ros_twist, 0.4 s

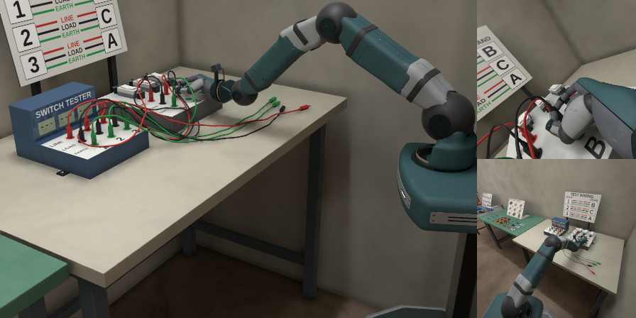R 771 -366 80, 97 13 -19, 14 -99 1, 0, tips 19 35 106, 18 56 109, 7 44 63. Base. Camera 374 1338 667, 11 -90 -43, -99 -12 -1

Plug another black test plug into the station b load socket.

twist: {linear: {x: -0.004, y: 0.002, z: -0.033}, angular: {x: -0.04, y: 0.31, z: 0.02}}
gripper: {position: 0.000}
thumb: {thumb_x: 0.000, thumb_y: 0.006, thumb_z: -0.005}
index: {index_x: 0.000, index_y: -0.003, index_z: -0.003}
middle: {middle_x: 0.000, middle_y: 0.002, middle_z: 0.000}
cmd_vel: {linear: {x: 0.000, y: 0.000}, angular: {z: 0.000}}
